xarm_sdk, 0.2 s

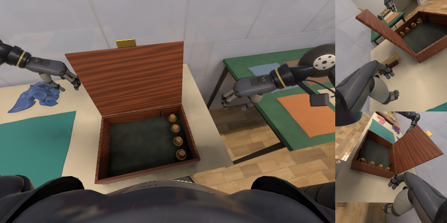R 376 -253 192, 0 0 -100, 22 98 0, 49, tips 15 15 125, 24 79 125, 7 79 125, -10 40 66, -22 39 59. L 484 426 181, 0 -1 -100, -26 97 0, 40, tips 15 -19 124, 23 -75 125, 6 -75 125, -10 -40 66, -21 -39 60. Base. Head 0 57. Camera 120 0 555, 54 0 -84, 0 -100 0
right.set_servo_cartesian([376.0, -252.6, 191.8, 180.0, 0.1, 167.6])
right.set_gripper_position(435)
right.move_thumb(14.6, 14.6, 124.7)
right.move_index(24.1, 79.0, 125.5)
right.move_middle(6.8, 78.5, 125.2)
right.move_ring(-9.9, 40.0, 65.9)
right.move_little(-21.7, 38.8, 59.1)
left.set_servo_cartesian([484.1, 425.8, 180.6, -179.8, -0.3, -164.9])
left.set_gripper_position(356)
left.move_thumb(15.2, -19.5, 124.2)
left.move_index(23.4, -74.5, 125.4)
left.move_middle(5.8, -74.8, 125.2)
left.move_ring(-9.8, -40.3, 65.7)
left.move_little(-21.0, -39.0, 59.6)
base.move(0.0, 0.0, 0.0)
head.move(0.0, 57.2)

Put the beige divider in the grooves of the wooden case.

right.set_servo_cartesian([375.8, -252.8, 191.7, 179.9, 0.1, 167.6])
right.set_gripper_position(441)
right.move_thumb(14.6, 14.7, 124.8)
right.move_index(24.1, 79.1, 125.5)
right.move_ring(-9.9, 40.0, 65.8)
right.move_little(-21.5, 38.8, 59.1)
left.set_servo_cartesian([526.2, 417.6, 171.4, -180.2, 0.1, -166.7])
left.set_gripper_position(358)
left.move_thumb(15.3, -18.9, 124.2)
left.move_index(23.4, -73.7, 125.0)
left.move_ring(-9.8, -40.4, 65.7)
left.move_little(-20.7, -38.9, 59.6)
